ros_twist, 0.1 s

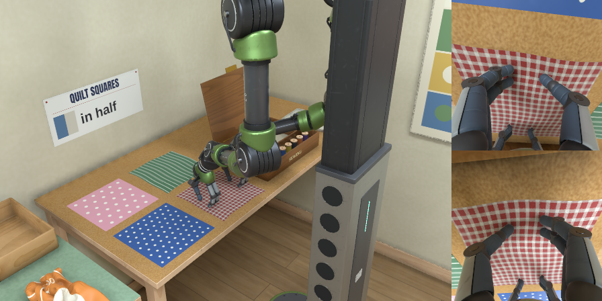R 400 -80 18, -1 0 -100, -100 0 1, 42, tips 0 -30 146, 12 29 147, -12 29 147. L 403 94 18, 0 1 -100, 100 0 0, 42, tips 0 30 146, 12 -29 147, -12 -29 147. Base. Camera -562 1069 965, 58 -66 -48, -76 -64 -4

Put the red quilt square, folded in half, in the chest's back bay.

right_twist: {linear: {x: -0.004, y: 0.000, z: 0.002}, angular: {x: 0.00, y: 0.00, z: 0.00}}
right_gripper: {position: 0.041}
right_thumb: {thumb_x: 0.000, thumb_y: 0.000, thumb_z: 0.000}
right_index: {index_x: 0.000, index_y: 0.000, index_z: 0.000}
right_middle: {middle_x: 0.000, middle_y: 0.000, middle_z: 0.000}
left_twist: {linear: {x: -0.004, y: -0.001, z: -0.003}, angular: {x: 0.00, y: 0.00, z: 0.00}}
left_gripper: {position: 0.042}
left_thumb: {thumb_x: 0.000, thumb_y: 0.000, thumb_z: 0.000}
left_index: {index_x: 0.000, index_y: 0.000, index_z: 0.000}
left_middle: {middle_x: 0.000, middle_y: 0.000, middle_z: 0.000}
cmd_vel: {linear: {x: 0.000, y: 0.000}, angular: {z: 0.00}}
